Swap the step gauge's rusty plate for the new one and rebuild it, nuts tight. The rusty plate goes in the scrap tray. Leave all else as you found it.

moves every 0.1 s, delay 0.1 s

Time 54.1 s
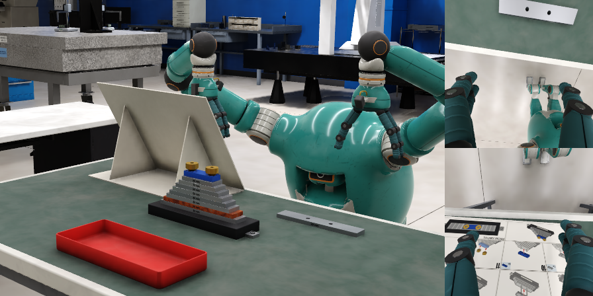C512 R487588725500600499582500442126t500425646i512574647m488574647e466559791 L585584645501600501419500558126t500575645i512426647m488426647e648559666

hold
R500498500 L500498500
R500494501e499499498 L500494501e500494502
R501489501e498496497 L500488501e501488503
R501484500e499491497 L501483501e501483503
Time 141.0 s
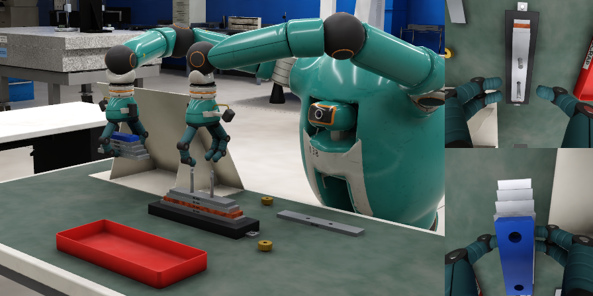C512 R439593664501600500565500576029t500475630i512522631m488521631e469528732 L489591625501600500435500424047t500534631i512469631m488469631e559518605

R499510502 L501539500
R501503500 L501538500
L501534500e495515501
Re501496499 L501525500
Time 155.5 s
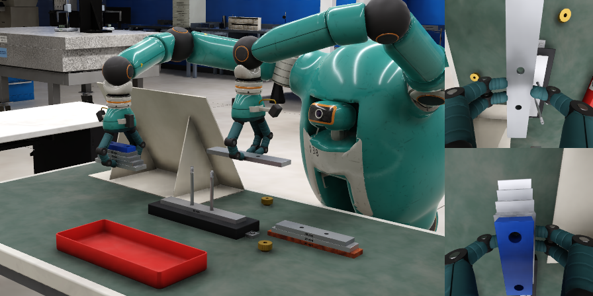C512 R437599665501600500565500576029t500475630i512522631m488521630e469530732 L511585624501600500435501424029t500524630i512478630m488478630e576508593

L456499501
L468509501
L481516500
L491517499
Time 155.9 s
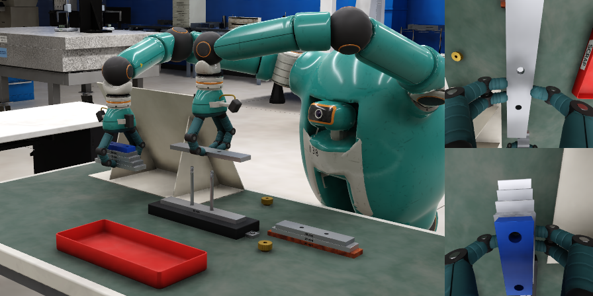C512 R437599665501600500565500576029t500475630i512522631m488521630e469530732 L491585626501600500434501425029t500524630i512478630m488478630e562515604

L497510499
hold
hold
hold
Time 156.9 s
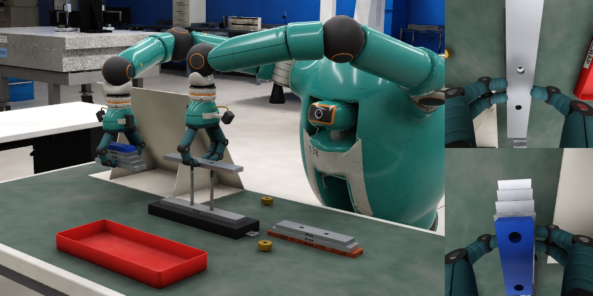C512 R437599665501600500565500576029t500475630i512522631m488521630e469530732 L489590625500600499434500425029t500524630i512478630m488478630e560518605

hold
L501500501
L501503501501499500500
L501504501
L501504501
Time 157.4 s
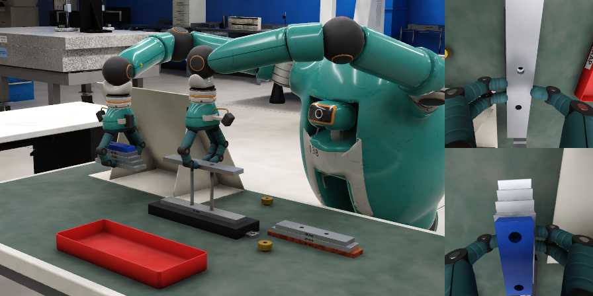C512 R437599665501600500565500576029t500475630i512522631m488521630e469530732 L489592626500600500435500424029t500524630i512478630m488478630e559519605

L501504501
L501503500
L501501500
hold
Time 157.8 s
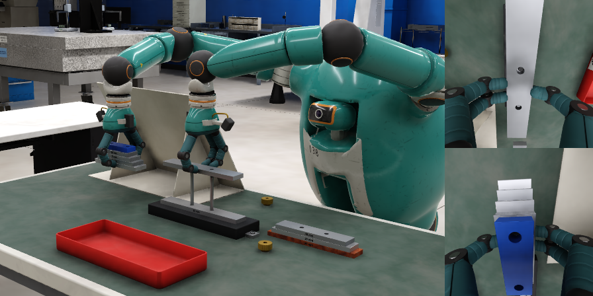C512 R437599665501600500565500576029t500475630i512522631m488521630e469530732 L488594626500600500435500424029t500524630i512478630m488478630e559520604

hold
hold
L501505500e499500501
L501513500e497504501
L501519501e497508500
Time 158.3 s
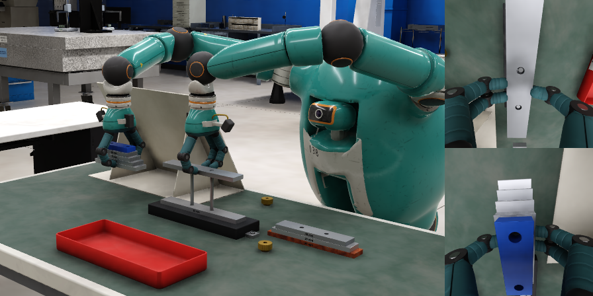C512 R437599665501600500565500576029t500475630i512522631m488521630e469530732 L488596626500600500435500424029t500524630i512478630m488478630e559521605

L501520501
L501521501
L501522501
L501520500
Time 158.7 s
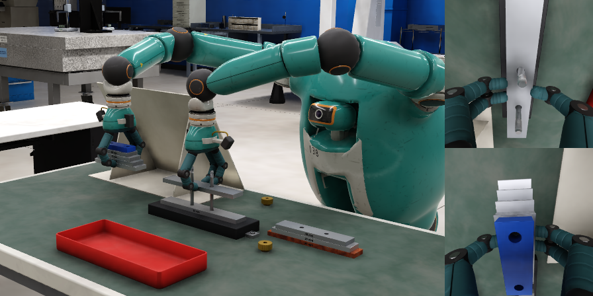C512 R437599665501600500565500576029t500475630i512522631m488521630e469530732 L489606626500600500435500424029t500524630i512478630m488478630e557525604

L501518500
L501513500
L501508501
L501503501
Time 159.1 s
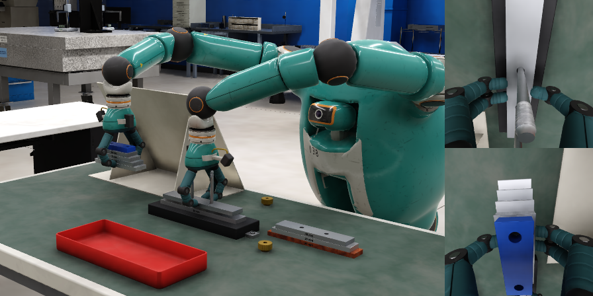C512 R437599665501600500565500576029t500475630i512522631m488521630e469530732 L489614626500600500435500424029t500524630i512478630m488478630e556530604

hold
hold
L501500500t500482490i500515493m500515493
Lt500494497i500506498m500506498
Lt500501500i500499500m500499500
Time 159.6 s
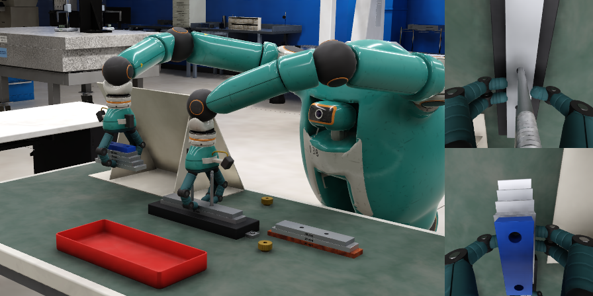C512 R437599665501600500565500576029t500475630i512522631m488521630e469530732 L489615626500600500435500424030t500525629i512477630m488478630e556531604

Lt500502500i500498500m500498500
Lt500503500i500497500m500497500
L501498500t500504500i500496500m500496500
L501488500t500508501i500492500m500492500
L501474501t500505500i500494500m500494500
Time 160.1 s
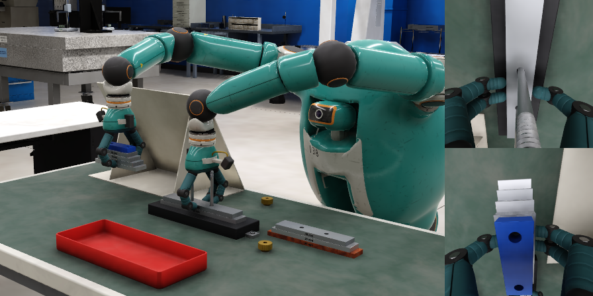C512 R437599665501600500565500576029t500475630i512522631m488521630e469530732 L489615626500600500435500424037t500528629i512474630m488474631e556531604

L501457501
L501445500i500499500m500499500
L504445498
L509453496t500499500
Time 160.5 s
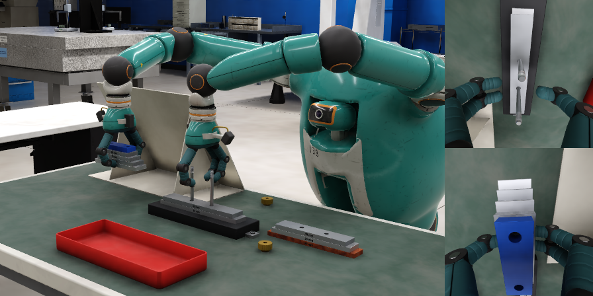C512 R437599665501600500565500576029t500475630i512522631m488521630e469530732 L489598626500600500435500424048t500533629i512468630m488468631e559522604

L519467490
L530479483
L543492476e538485471
L552503472e546489467
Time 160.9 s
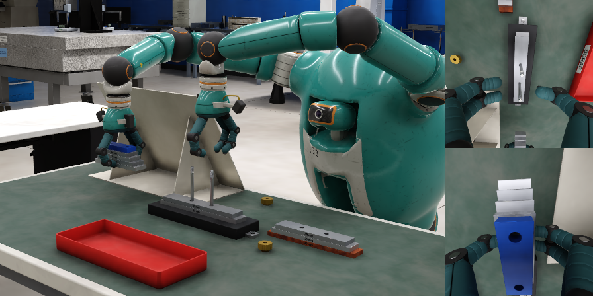C512 R437599665501600500565500576029t500475630i512522631m488521630e469530732 L496583621500600500435500424047t500533629i512468630m488468631e567512599

L556512470e549494468
L556516469e550499471
L555520470e551503474
L554524471e548507478
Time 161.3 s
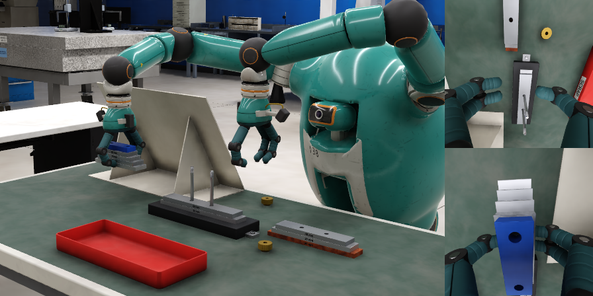C512 R437599665501600500565500576029t500475630i512522631m488521630e469530733 L519587608499600500435500424047t500533629i512468630m488468631e588509585

L552525472
L548523473
L538518479
L526513487
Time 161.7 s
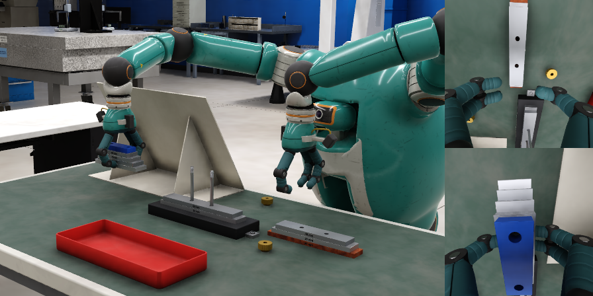C512 R437599665501600500565500576029t500475630i512522631m488521630e469530732 L541598595500600501435500424047t500533629i512468630m488468631e609513576

L513506494
L504502498
L501500500
hold
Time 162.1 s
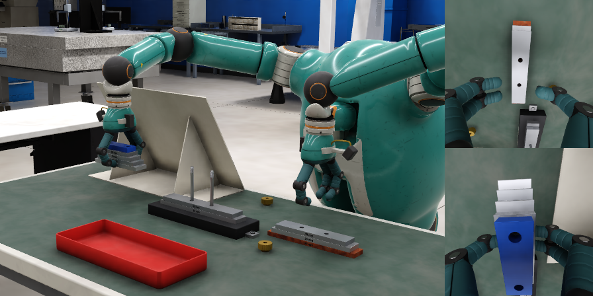C512 R437599665501600500565500576029t500475630i512522631m488521630e469530732 L548601591500600501435500424047t500533629i512468630m488468631e616515574

L501501500500499500500t500498500i500503500m500503500
L500508500t500496500i500504499m500504499
L500517500t500498500i500502500m500502500
L500528500e490507498
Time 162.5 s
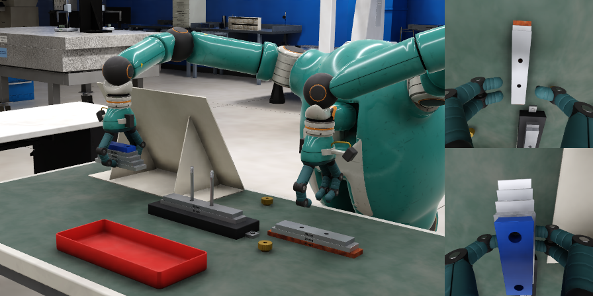C512 R437599665501600500565500576029t500475630i512522631m488521630e469530732 L548603591500600501435501424043t500531629i512470630m488470630e615516574

Ri500481492 L500535500e486510498
L500531500499499500500e488513497
L500524500
L501517500
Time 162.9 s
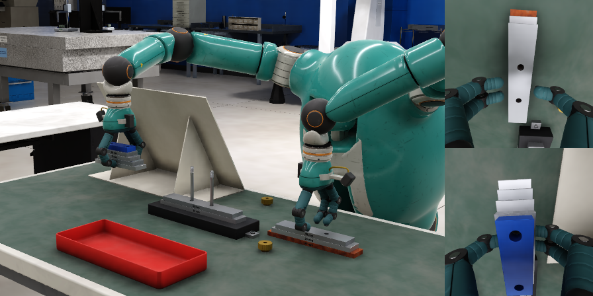C512 R437599665501600500565500576029t500475630i512522632m488521631e468530733 L548616591501600500436500423042t500530629i512471630m488471631e610521573

L501511500
Ri500481490
hold
hold
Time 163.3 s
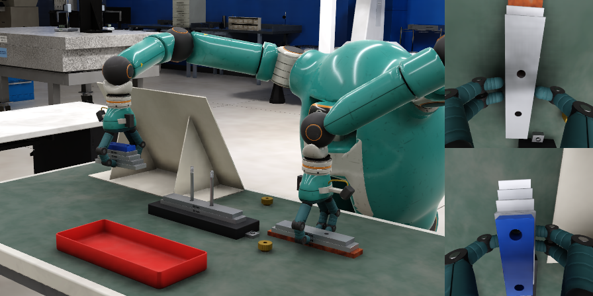C512 R437599665501600500565500576029t500475630i512522632m488521631e468530733 L548622591500600500436500423042t500530629i512471630m488471631e608523572

Lt500495500i500505500m500505500
L501500500
Li500505500m500505500
Lt500502500i500505500m500505500
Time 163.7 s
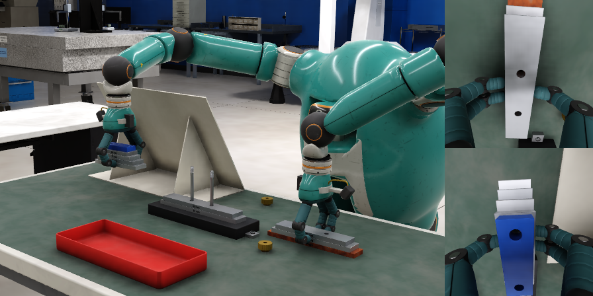C512 R437599665501600500565500576029t500475630i512522632m488521631e468530733 L548622591500600500436500423034t500526629i512475630m488475631e608523572

Li500500501m500501500
Lt500493496i500506497m500507497
Lt500482491i500513493m500514493
Lt500477487i500519490m500519490
L500497500t500479489
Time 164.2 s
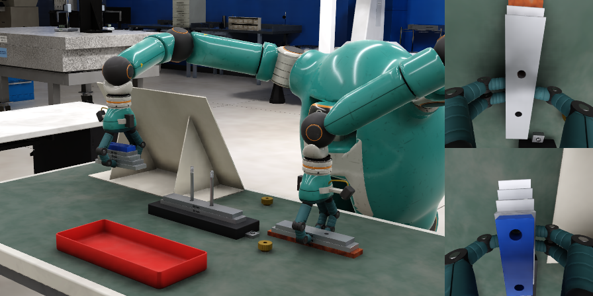C512 R437599665501600500565500576029t500475630i512522632m488521631e468530733 L548622591500600500436500423031t500525628i512477630m488477630e608524572

L500494501t500478488i500520491m500520490
L500489500
L500482500m500520490
L500478501t500477486
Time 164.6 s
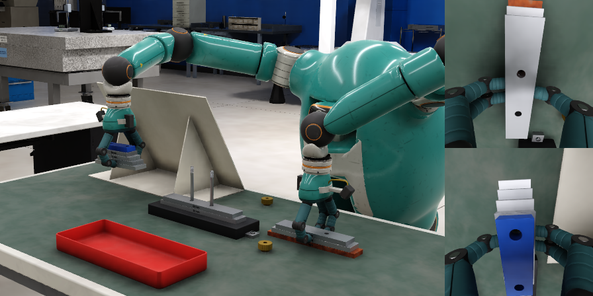C512 R437599665501600500565500576029t500475630i512522632m488521631e468530733 L548621591501600500436500423029t500525629i512478630m488478630e609523572

L501477502
L501482501
hold
Ri500480489
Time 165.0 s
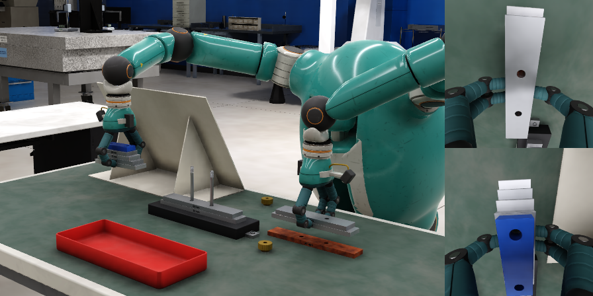C512 R437599665501600500565500576029t500475630i512522632m488521631e468530733 L547613591500600500436500423029t500524629i512478630m488478630e612520573

hold
hold
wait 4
L500490502
L497482503
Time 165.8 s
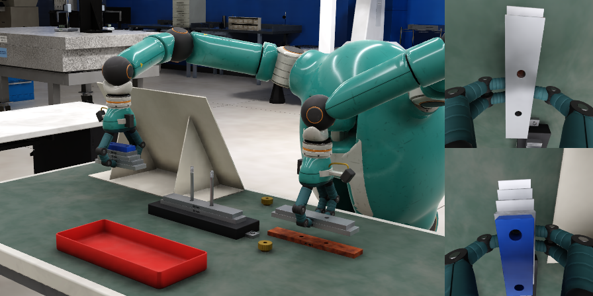C512 R437599665501600500565500576029t500475630i512522632m488521631e468530733 L547613591500600500436500423029t500524629i512478630m488478630e612520573

L492473505e497488505
L488467508e492485507
L479462514500501501500e485483509
L472463518e477485510
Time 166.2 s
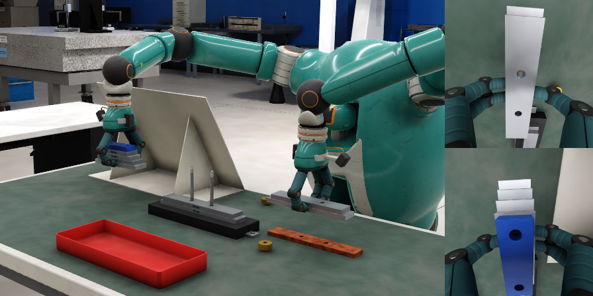C512 R437599665501600500565500576029t500475630i512522632m488521631e469530732 L544603593500600500436500423029t500524629i512478630m488478630e611515575

L465464521e469486513
L462467523e464487515
L460472524e461490517
L458475525e460492520
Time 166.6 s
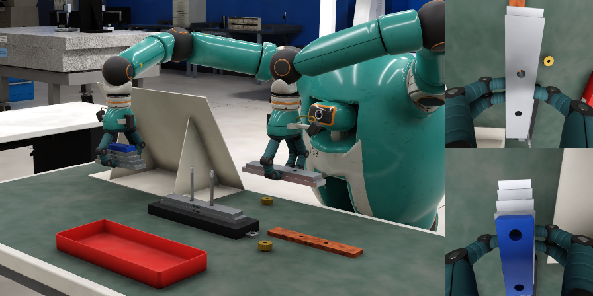C512 R437599665501600500565500576029t500475630i512522632m488521631e468530733 L529590602500600500436500424029t500524629i512478630m488478630e598510580

L457479526e458495522
Re501496500 L456482526e458499525
L457488526e459503526
L458493525500501501500e461505528
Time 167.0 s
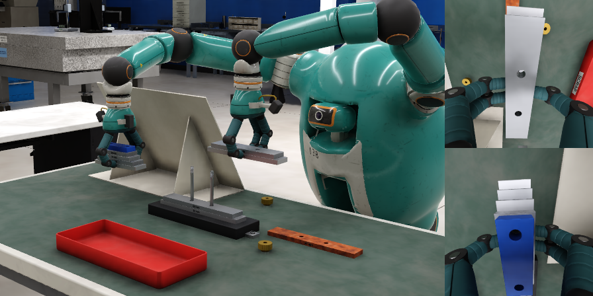C512 R437599665501600500565499576029t500475630i512522632m488521631e468530733 L510582613500600500436500423029t500524629i512478630m488478630e580508590

L464501522e465510525
L470505518e471511522
L478512513e478513516
L485514509e484512511
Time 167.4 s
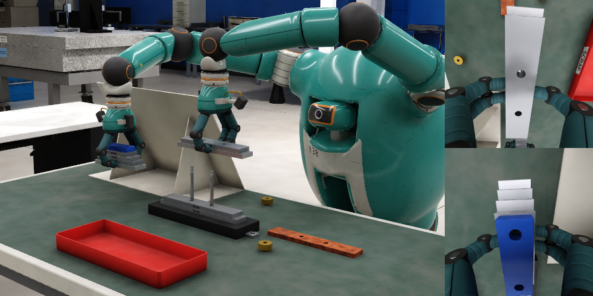C512 R437599665501600500565500576029t500475630i512522632m488521631e469530732 L494583623501600500435501424029t500524630i512478630m488478630e565512602

L492515505e490510506
L497513502e494506503
L500505501
hold
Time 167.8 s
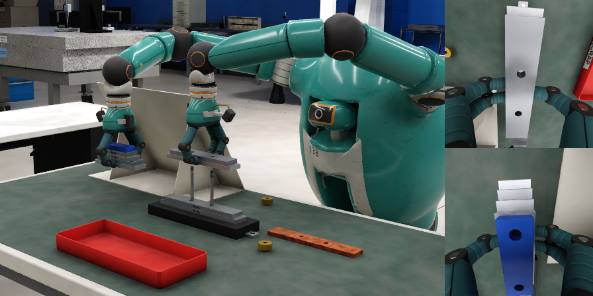C512 R437599665501600500565500576029t500475630i512522632m488521631e469530732 L489590626500600500435500424029t500524630i512478630m488478630e560517605

hold
L501496500
hold
hold
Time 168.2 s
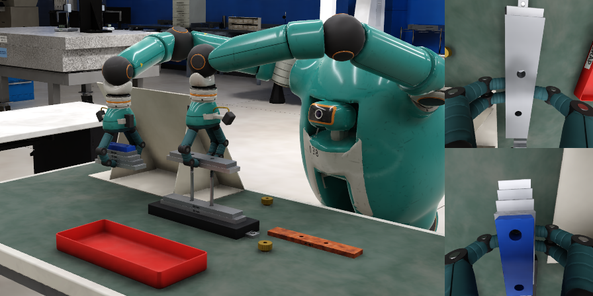C512 R437599665501600500565500576029t500475630i512522632m488521631e469530732 L489591626500600500435500424029t500524630i512478630m488478630e560517605

L501496500
L501495499
Ri500480488m500480489 L501498499
L501501500
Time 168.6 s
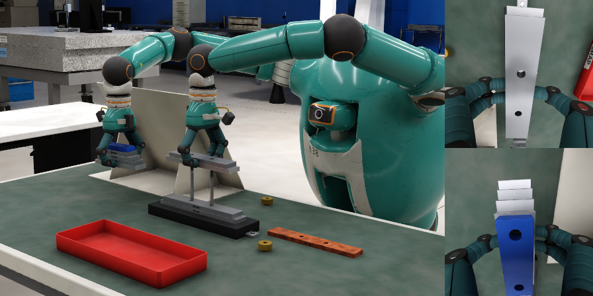C512 R437599665501600500565500576029t500475630i512522632m488521631e469530732 L489591625500600500435500424029t500524630i512478630m488478630e560518605

L501503501
L501502501
L502502501
L502501500
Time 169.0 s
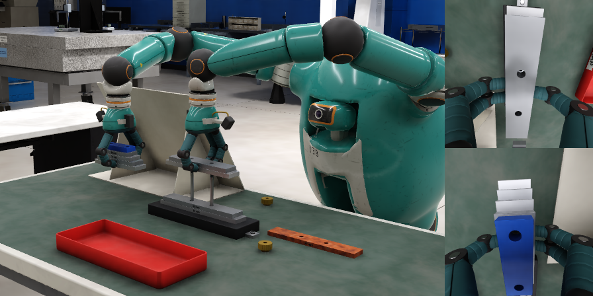C512 R437599665501600500565500576029t500475630i512521631m488521631e469530732 L488594625500600500435500424029t500524630i512478630m488478630e559519605

L501499500
hold
L501496501500500499500
hold
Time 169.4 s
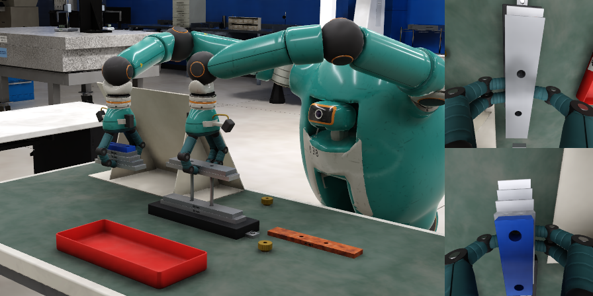C512 R437599665501600500565500576029t500475630i512521631m488521631e469530732 L489595625500600500435500424029t500524630i512478630m488478630e559519605

Lt500477484i500519491
hold
hold
hold
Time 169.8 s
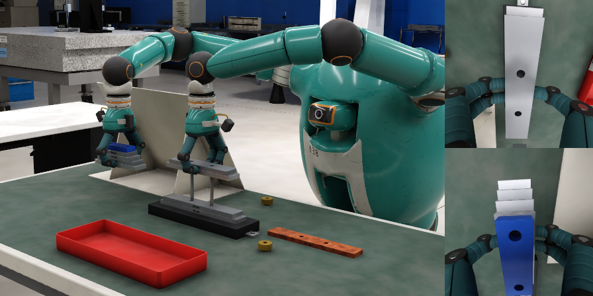C512 R437599665501600500565500576029t500475630i512521631m488521631e469530732 L489595625501600500435501424029t500524629i512478631m488478630e559520605

L502495500
hold
hold
hold
L501506501
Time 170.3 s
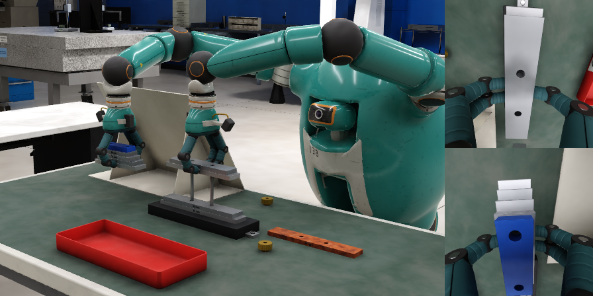C512 R437599665501600500565500576029t500475630i512521631m488521631e469530732 L489595625501600500435501424029t500524629i512478631m488478630e559520605

L501515501
L501522500
L501522500
L501522501
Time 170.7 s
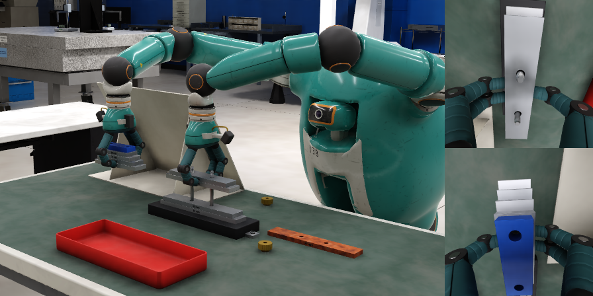C512 R437599665501600500565500576029t500475630i512521631m488521631e469530732 L489603625501600500435501424029t500524629i512478631m488478630e558523604

L502521501
L501515501
L501509500
L501502500
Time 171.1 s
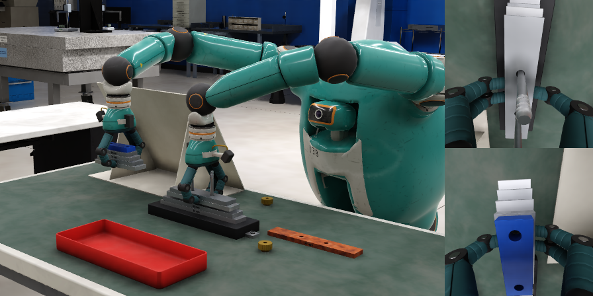C512 R437599665501600500565500576029t500475630i512521631m488521631e469530732 L489612625501600500435501424029t500524629i512478631m488478631e556529604

hold
hold
L502500500t500482490i500515494m500515493
Lt500494497i500506498m500506498
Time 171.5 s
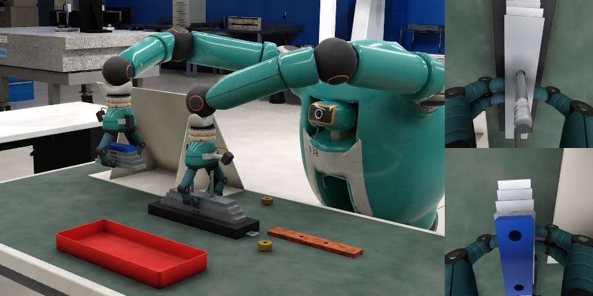C512 R437599665501600500565500576029t500475630i512521631m488521631e469530732 L489613625501600500435501424029t500524629i512478630m488478630e556529604

Lt500501500i500500501m500500501
Lt500502499i500498500m500498500
L501500500t500502499i500496500m500496500
L501498500t500503500i500495500m500496500
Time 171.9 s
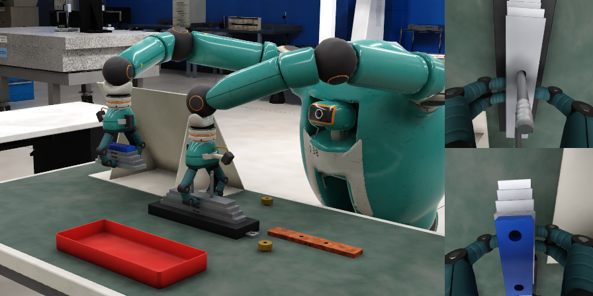C512 R437599665501600500565500576029t500475630i512521631m488521631e469530732 L489613625501600500435501424034t500527629i512476631m488476631e556529604

L501489500t500507500i500492500m500492500
R501493500 L501477501t500506500i500494500m500494500
R504488498500500501500 L500462501t500503500
R508482495 L501451500
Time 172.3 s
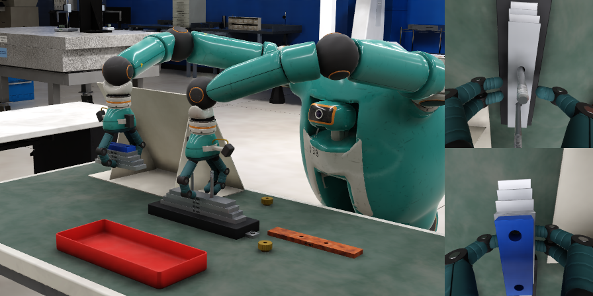C512 R437599665501600500565500576029t500475630i512521631m488521631e469530732 L489606625501600500435500424047t500533629i512469631m488469631e557527604

R515476489 L503449498
R523474483500500501500 L505455495t500499500
R532472477 L510468489
R537471473500500501500 L516479481
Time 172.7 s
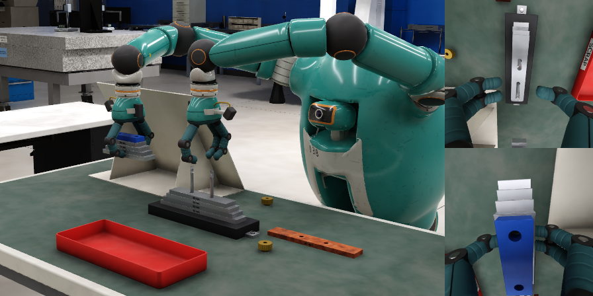C512 R445591660499600500565501576029t500475630i512521631m488521631e470526730 L490586624500600500435500424047t500533629i512469631m488469631e561517604

R540473470500500501500 L524492471
R542476468500500501500e511485474 L530502462e530493474
R543480469e512486472 L533514457
R543482469e513489471 L534520456
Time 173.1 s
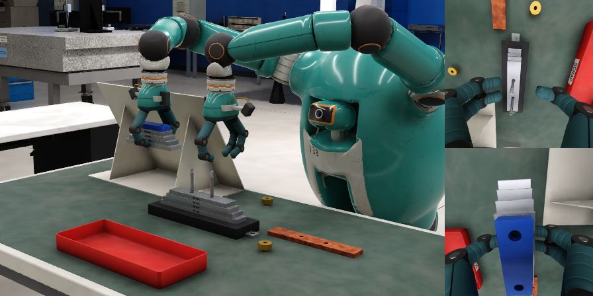C512 R462582646498600500565501576029t500475630i512521631m488521631e473521721 L500584610500600500435500424047t500533629i512469631m488469631e571513595

R542487469e514492470 L534526457
R541490469e515494470 L532527459
R536498474e513499474 L530531462499500500500
R530503479e511502477 L527530465
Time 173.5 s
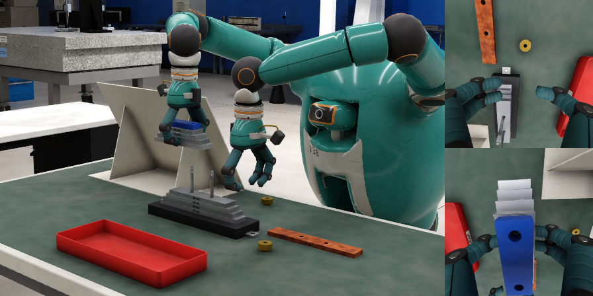C512 R480579632498600501565501576029t500475630i512521631m488521631e479517708 L514596591501600500435501424047t500533629i512469631m488469631e584517583

R521508485e508504483 L520525475
R515513489e506505486 L512519485
R508514494e503505492 L505509494
R505512498
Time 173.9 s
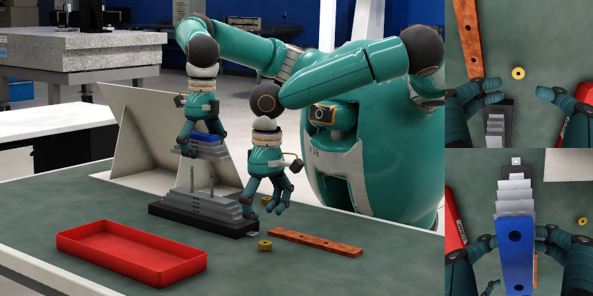C512 R488585625498600501565501576029t500475630i512521631m488521631e482520700 L521607581501600500435500424047t500533629i512469631m488469631e591522578

R502505500
hold
hold
hold
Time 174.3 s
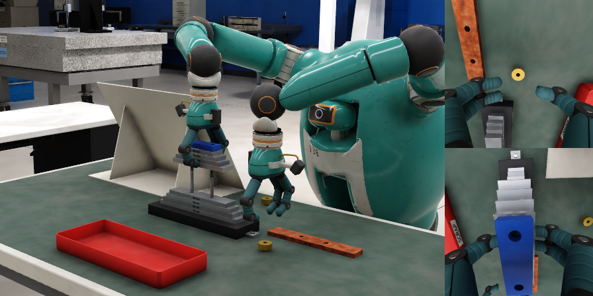C512 R489589625498600500565501576029t500475630i512521631m488521631e482522699 L522607581500600500435500424047t500533629i512469631m488469631e592522578

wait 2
L500500501
hold
L500500500
hold
Ri500480487
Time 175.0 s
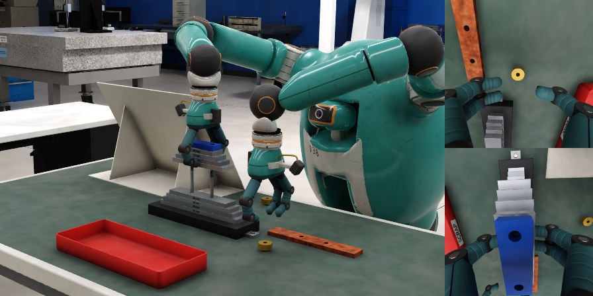C512 R489589625498600500565501576029t500475630i512521631m488521631e482522699 L521607581500600500435500424047t500533629i512469631m488469631e591522578

hold
R500497501
R500499501
R500501501
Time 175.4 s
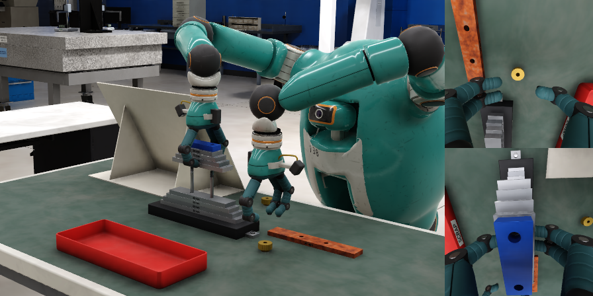C512 R489589625498600500565501576029t500475630i512521631m488521631e482522699 L521607581500600500435500424047t500533629i512469631m488469631e591522578

R500501501
R501501501
R501500500501500501500
R501499500
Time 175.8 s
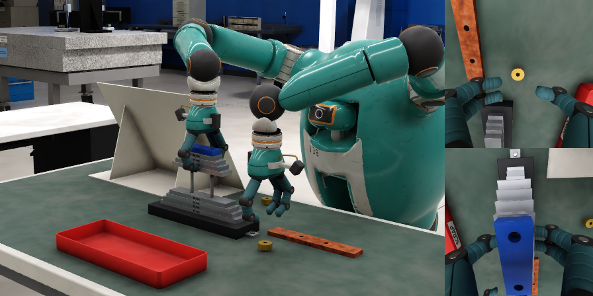C512 R488592625498600501565501576029t500475630i512521631m488521631e482523699 L521607581501600500435500424047t500533629i512469631m488469631e591522578

R501496500500500500500
hold
hold
R500503500
